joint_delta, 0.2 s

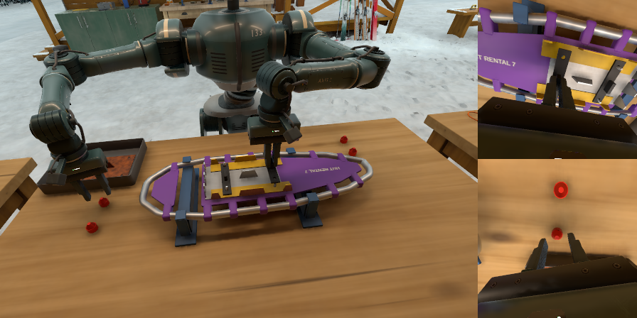R joints 89 71 -96 92 -90 84 4, 456 -426 51, 0 1 -100, 28 -96 -1, 40. L joints 88 19 -81 87 88 -98 67, 479 41 120, -1 0 -100, -1 -100 0, 7. Torso joints 340. Base. Camera 917 -69 501, -77 5 -64, 10 99 -4

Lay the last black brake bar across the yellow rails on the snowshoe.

R495501499503497490502500 L497503497505493505506493 B500500500
